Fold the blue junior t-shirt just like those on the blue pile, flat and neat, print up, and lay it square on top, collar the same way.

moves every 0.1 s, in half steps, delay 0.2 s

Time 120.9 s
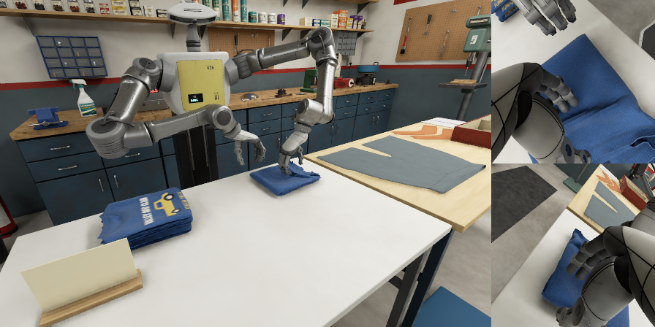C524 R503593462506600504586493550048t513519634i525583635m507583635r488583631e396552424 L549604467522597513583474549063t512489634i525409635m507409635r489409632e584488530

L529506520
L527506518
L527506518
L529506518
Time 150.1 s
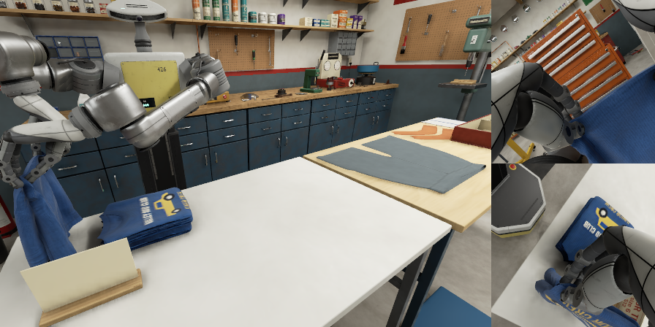C524 R373553385457587477577549542001t517542634i526559635m506561637r488554632e294500407 L391553352456587477576550541001t518454633i525437636m506438636r489446631e474515449

Rt504530486 Lt503475488
Rt504530486 Lt503475488
Rt504530486 Lt503475488
Rt504530486 L501496504t503475488
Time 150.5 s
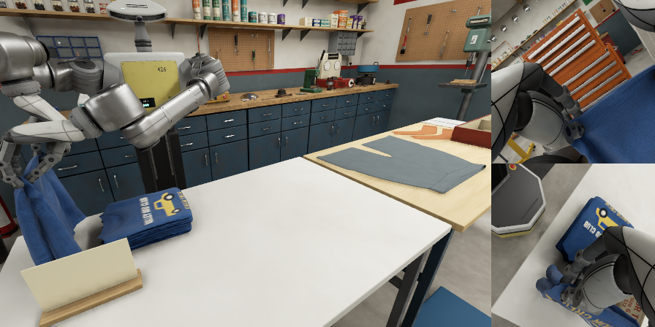C524 R373553385457587477577549542001t517542634i526559635m506561637r488554632e294500407 L391553353456587477576550541001t518454633i525437636m506438636r489446631e474515449

R500496502t504530486 L501494504t503475488
Rt504530486 Lt503475488
R501496504t504530486 Lt503475488
Rt504530486 Lt503475488
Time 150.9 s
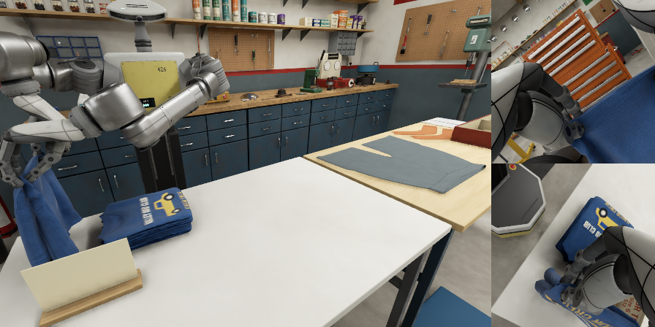C524 R373553385457587477577549542001t517542634i526559635m506561637r488554632e294500407 L391552352456587477576550541001t518454633i525437636m506438636r489446631e474515449

Rt504530486 Lt503475488
R505500505t504530486 L505500505t503475488
R509502509t504530486 L511502508t503475488
R520502513t504530486 L520502513t503475488
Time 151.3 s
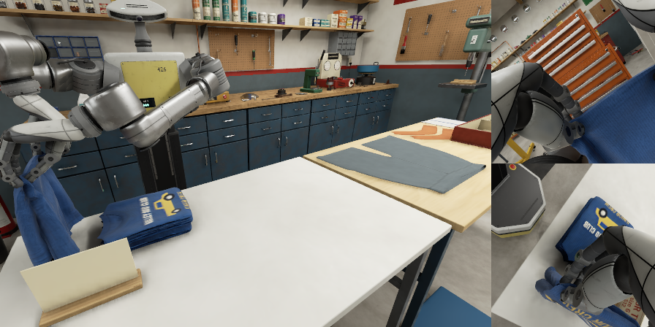C524 R373553385457587477577549542001t517542634i526559635m506561637r488554632e294500407 L391552353456587477576550541001t518454633i525437636m506438636r489446631e474515449

R529500518t504530486 L529500518t503475488
R538500523t504530486 L538500525t503475488
R545500528t504530486 L545500530t503475488
R551500531t504530486 L551500531t503475488
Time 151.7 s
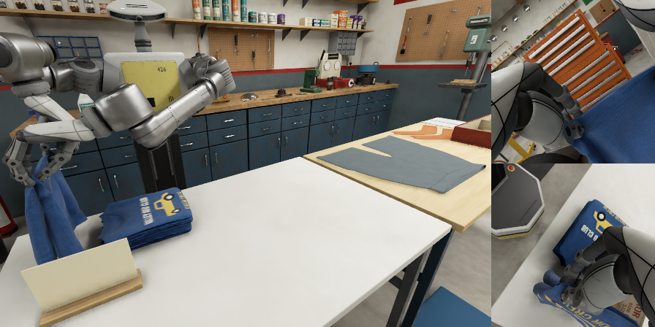C524 R378554388457587477577549542001t517542634i526559635m506561637r488554632e297502405 L396553355456587476576550541001t518454633i525437636m506438636r489446631e479515450

R553500533t504530486 L555500532t503475488
R556502534498500502500t504530486 L558502534500500502500t503475488
R558504534499500504500t504530486 L558504534499500504500t503475488
R558508534499500504500t504530486e564514470 L558510534t503475488
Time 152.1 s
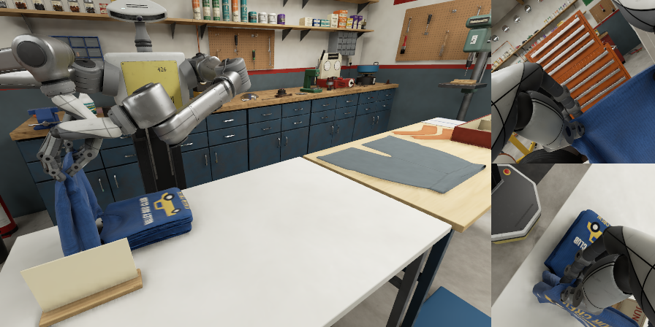C524 R388554393457587477577549542001t517542634i526559635m506561637r488554632e306505399 L405554360456587476576550541001t518454633i525437636m506438636r489446631e491514455

R557516532497500505500t504530486 L558516534499502504500t503475488
R555522532t504530486 L555522532497502505500t503475488
R553528533498500502500t504530486 L553528531497500505500t503475488
R551534533497500505500t504530486 L553534531499500506500t503475488
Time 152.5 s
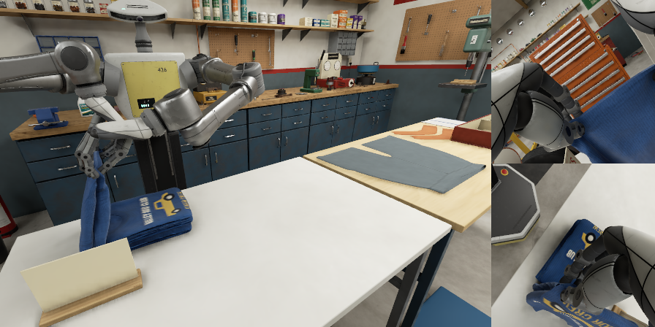C524 R400556400454585475575553541001t517542634i526559635m506561637r488554632e320509393 L418556367454585475575552541001t518454633i525437636m506438636r489446631e504518462

R551538533495500507500t504530486 L553538531497500508500t503475488
R551540531497500507500t504530486 L551542531497500507500t503475488
R551540531497500505500t504530486 L551542531497500505500t503475488
R549540529496500503500t504530486 L547540529499502504500t503475488
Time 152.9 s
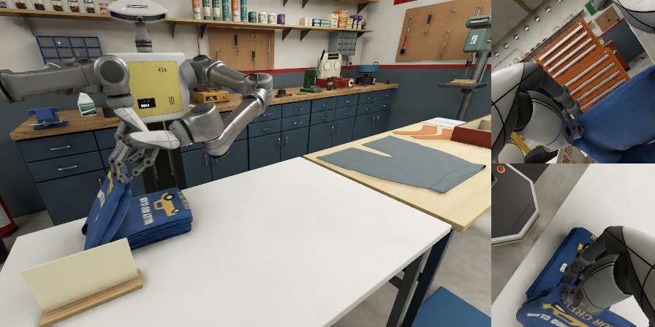C524 R412565407450582473572557539001t517542634i526558635m506561637r488554632e335515389 L430565374450582472572557539001t518454633i525437636m506438636r489446631e514527470

R545540528496500503500t504530486 L545540528499502504500t503475488
R543540528497500505500t504530486 L544540526497500505500t503475488
R542542526497500505500t504530486 L544542526497500507500t503475488
R542540526495498507500t504530486 L542540526497500508500t503475488
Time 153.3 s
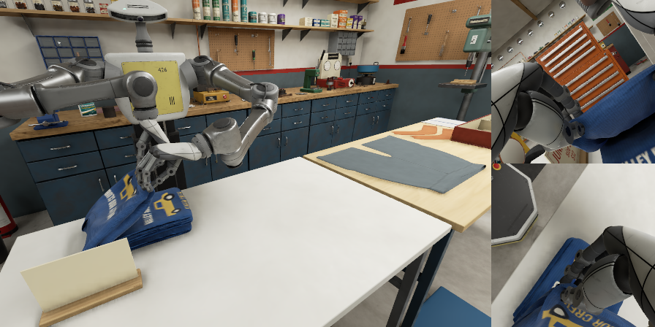C524 R423574412447580472570560538001t517542634i526558635m506561637r488554632e349522388 L440574380447580471570560538001t518454633i525437636m506438636r489446631e519536478

R540536524495498507500t504531486 L540540524495500509500t503475488
R538534523495500507500t504531486 L538536523495500509500t503475488
R535536521495500507500t504531486 L535536521497500508500t503475488
R532534522497500507500t504531486 L531534520497500507500t503475488
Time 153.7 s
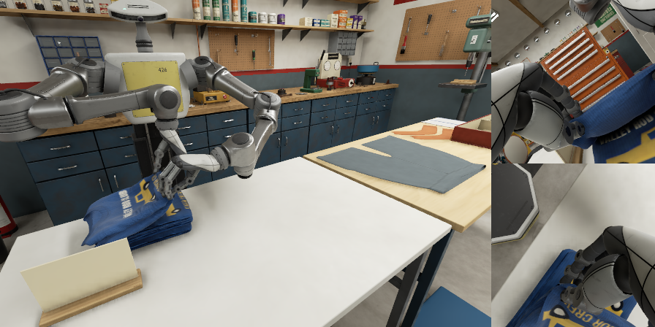C524 R432583417442576469567565536001t517542635i526558635m506561637r488554632e363528389 L450583385443576469567565536001t518454633i525437636m506438636r489446631e522546486

R529530520t504531486 L529532518497500505500t503475488
R525526517498500502500t504531486 L525526517497500505500t503475488
R520522513496500503500t504531486 L518520513t503475488
R514516510t504531486 L512516510500500502500t503476488
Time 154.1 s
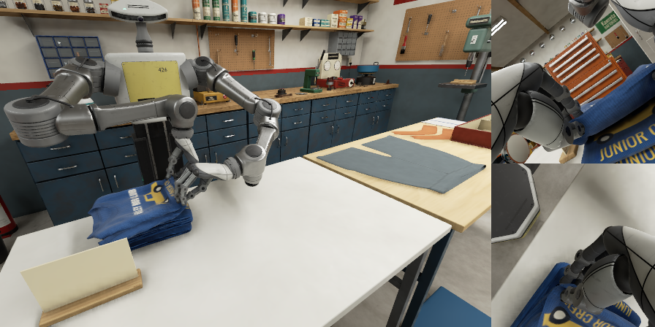C524 R439590421439572468564569534001t517542635i526558635m506561637r488554632e374533392 L457590388439572467563570534000t518454633i525437636m506438636r489446631e523553492

R509512507t504531486 L509512507t503476488
R503506506500498500500t504531486 L505508505t502476488
Rt504531486 Lt502476489
R498500502t504531486 Lt502476489
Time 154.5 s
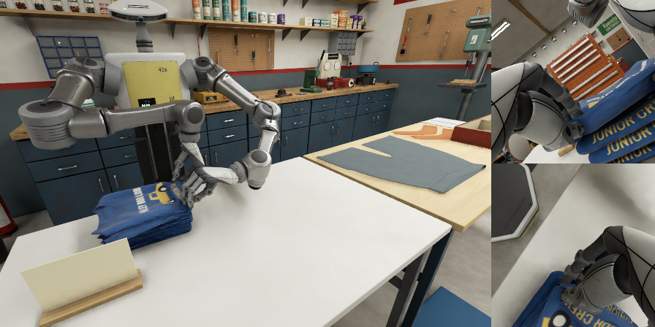C524 R442594423438571467563570533001t517542635i526558635m506561637r488554632e379535394 L459594390438571466562571534000t518454633i525437636m506438636r489446631e523556495

Rt504531486 Lt502476488
Rt504531486 Lt503475488
Rt504531486 Lt503475488
R498498500t504531486 L498498500t502476488
R496498501t504531486 L496498499t502476488
Rt504531486 Lt502476488
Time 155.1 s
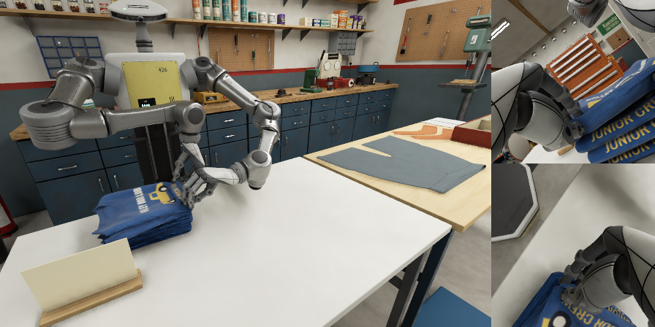C524 R442594423438571466562571534001t517542635i526558635m506561637r488554632e379535394 L460594390438571466562571534001t518454633i525437636m506438636r489446631e523556495

Rt504531486 Lt502476489
Rt504531486 Lt502476489
Rt504531486 Lt502476489
Rt504531486 Lt503475488
Rt504531486 Lt503475488
Rt504531486 Lt503475488
Rt504531486 Lt502476488
Rt504531486 Lt502476488
Rt504531486 Lt502475488
Rt504531486 Lt502476489
Rt504531486 Lt502476489
Rt504531486 Lt502476489
Rt504531486 Lt503475488
Rt504531486 Lt503475488
Rt504531486 Lt503475488
Rt504531486 Lt502476488
Rt504531486 Lt502476488
Rt504531486 Lt503475488
Rt504531486 Lt502476489
Rt504531486 Lt502476489
Rt504531486 Lt502476488
Rt504531486 Lt503475488
Rt504531486 Lt503475488
Rt504531486 Lt502476488
Rt504531486 Lt502476488
Rt504531486 Lt502476488
Rt504531486 Lt502476489
Rt504531486 Lt502476489
Rt504531486 Lt502476489
Rt504531486 Lt503475488
Rt504531486 Lt503475488
Rt504531486 Lt503475488
Rt504531486 Lt502475488
Rt504531486 Lt502475488
Rt504531486 Lt502475488
Rt504531486 Lt503475488
Rt504531486 Lt503475488
Rt504531486 Lt502475488
Rt504531486 Lt502475488
Rt504531486 Lt503475488
Rt504531486 Lt503475488
Rt504531486 Lt503475488
Rt504531486 Lt502475488
Rt504531486 Lt502475488
Rt504531486 Lt503475488
Rt504531486 Lt503475488
Rt504531486 Lt503475488
Rt504531486 Lt502475488
Rt504531486 Lt502475488
Rt504531486 Lt503475488
Rt504531486 Lt503475488
Rt504531486 Lt503475488
Rt504531486 Lt503475488
Rt504531486 Lt503475488
Rt504531486 Lt503475488
Rt504531486 Lt503475488
Rt504531486 Lt503475488
Rt504531486 Lt503475488
Rt504531486 Lt503475488
Rt504531486 Lt503475488
R500500500t504531486 L500500502t503475488
R502500502t504531486 L503500504t503475488
R505500505t504531486 L505502505t503475488
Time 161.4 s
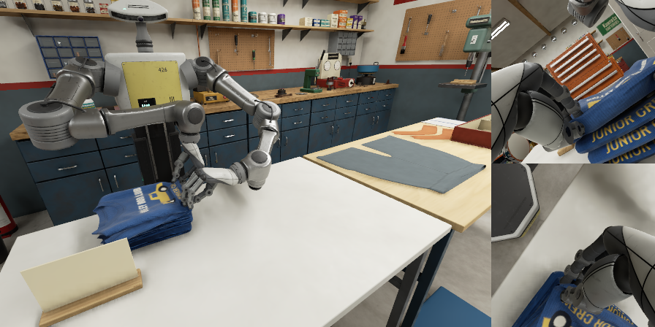C524 R442594423438571466562571534001t517542635i526558635m506561637r488554632e379535394 L459594390438571466562571534001t518454633i525437636m506438636r489446631e523556495

R507502507t504531486 L507502505t503475488
R507502507t504531486 L507502507t503475488
R507502507t504531486 L507502507t503475488
R505502505t503529487i496486494m500489495 L505500505t502477490i497518493r500499500
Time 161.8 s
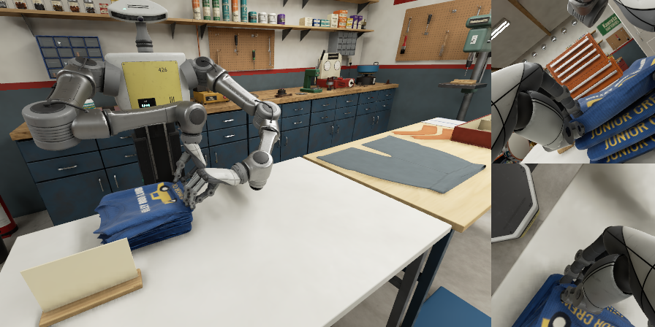C524 R443595424438571466562571534001t517542635i526558635m506561637r488554632e380536395 L461594391438571466562571534001t518454633i525437636m506438636r489446631e523557495

R503500504t502518493i497492496m500493496r500502499 L505500503t501487495i498512495m500507497r500497500
Rt500504498i498499499m500498498r501506499 Lt499500500i499505498m500503499r500494500
R500498502t500498500i499502500m500500499r501508500 Lt499506501i499501499m500501499r500494500
Rt500497500i500502501m500500499r500506500 Lt499505501
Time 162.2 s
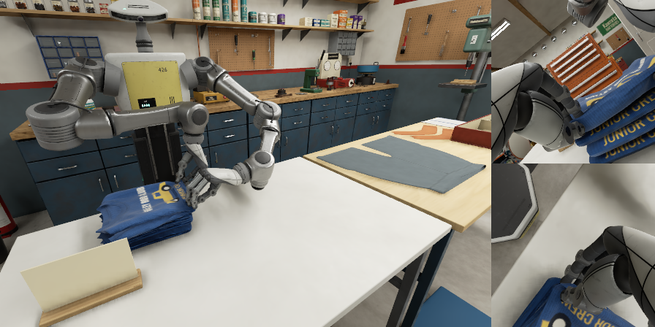C524 R444595424438571466562571534002t517542635i525559635m506561636r488555632e381536395 L462595392438571466562571534002t518455633i525438636m507437636r489444631e523557496

Rr500502500 Lt499503501
Rt500497500i500503500m500501499r500502500 Lt499504500i500498500m500498499r500496500
Rt500497500m500502499r500502500 Li500497500m500498500
Rr500502500 Li500498500m500498500
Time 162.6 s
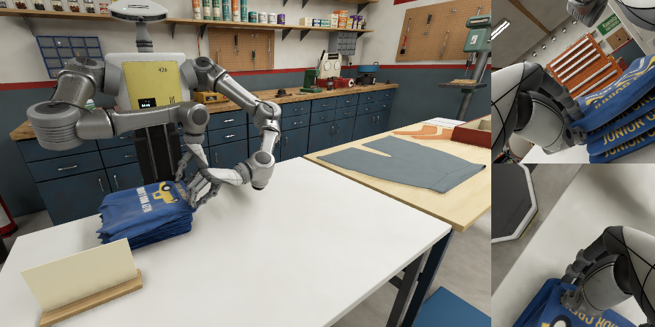C524 R445595424438571466562571534008t516538635i525562636m506562636r489562631e382536395 L462595392438571466562571534008t516462635i524438635m507438635r489438631e523557496

Rt500500499 Lt500499500
Rt500499500i500503500m500503500r500503500 Lt500501500i500498500m500497500r500497500
Rt500498500r500503500 L498496502
R498496500
hold
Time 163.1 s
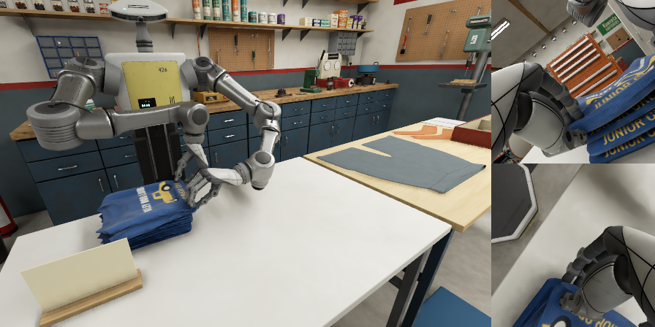C524 R445595424438571466562571534012t516536634i525565635m506565635r489565631e382536395 L462595392438571466562571534013t516464634i525435635m507435635r489434631e523557496

R498498502t500497500i500503500m500502500r500503500 Lt500503500i500497500m500497500r500498500
R501498504m500503500 L498496502
R503496506 L503494504r500498500
R507496505t499497500i500503500m500504500r500504500 L507494507t499504500i500496500m500497500r500496500
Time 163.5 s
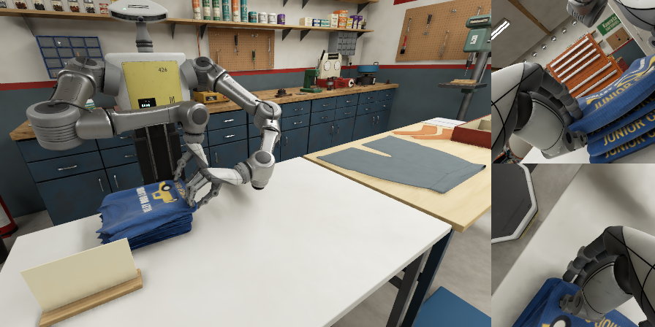C524 R445595424438571466562571534019t516533634i525568635m506568635r489569631e382536395 L462595392438571466562571534019t516467634i525432635m507432635r489431631e524557496

R511496508m500502500r500503500 L512496510t500503500i500497500r500497500
R516494512502500498500t499497500i500503500m500503500r500503500 L516496512500500498500t499503500i500496500m500497500r500497500
R520490515503500493500 L520492513503500493500i500498500
R525488517504500489500 L525488517505500491500
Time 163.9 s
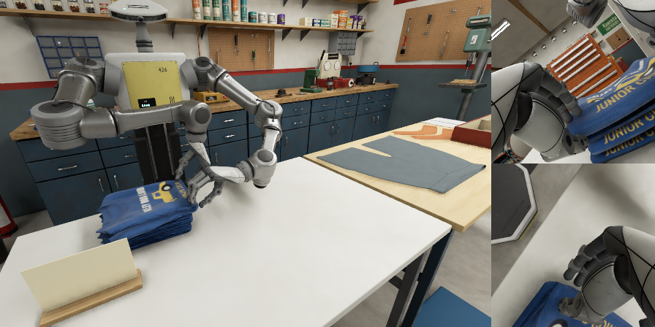C524 R446594425438571466562571534025t515530634i525571635m506572635r489572632e384536396 L464594393438571466562570534025t515470634i525429635m507429635r489428631e525556498

R527484518506500487500 L527482520506500487500
R527476518510500482500 L527476520510500482500
R525468519511500478500 L527466516511502478500
R520460515512500474500 L522458515515502476500
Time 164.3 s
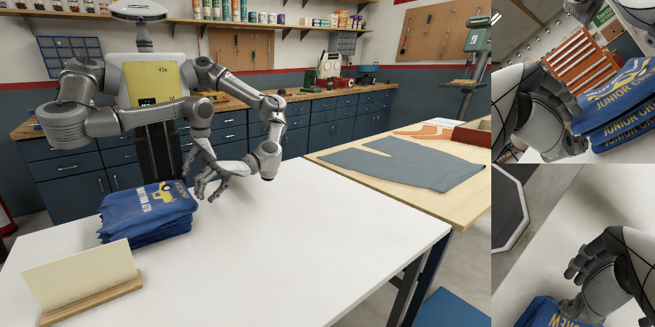C524 R452592429443576469567565536028t515529634i525573636m506573635r489573632e386536397 L470592396443576469567565536029t515472634i525427635m507427635r489427631e530550500

R516452512514500472500 L516450512516500473500
R509444507516500471500 L509442509516500471500
R500438502516500471500 L501436504516500471500
R492436497516500471500 L494434499516500471500
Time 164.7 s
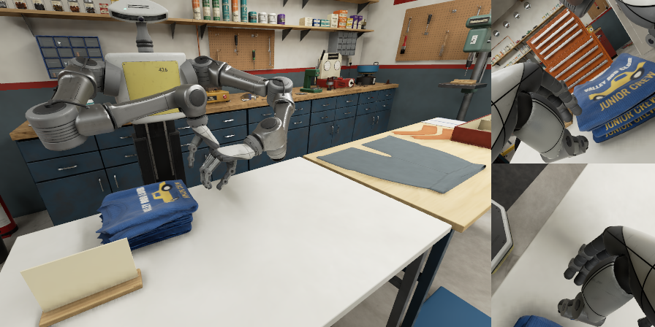C524 R459583433461589478578545543028t515529634i525573636m506573635r489574632e382536396 L476583400460589478578546543029t515472634i525427635m507427635r489427631e536533500

R485438494516500473500 L485436494514500472500
R478444491515500476500 L478440491514502474500
R476452487513502476500 L476448489513502476500
R474460488513502478500 L476458487513500476500
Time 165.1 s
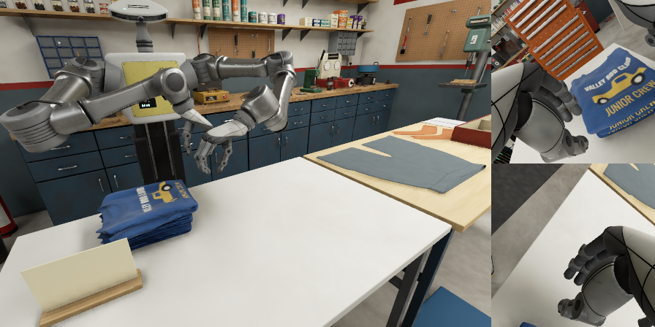C524 R458570432480597489586523547028t515529634i525573636m506573635r489574632e371536392 L476570400479597489585524547029t515472634i525427635m507427635r489427631e536509494

R476472489510500482500 L476468489511500480500
R481482493506500489500 L483478492506500487500
R489490496505500493500 L490488498503500493500
L496496501
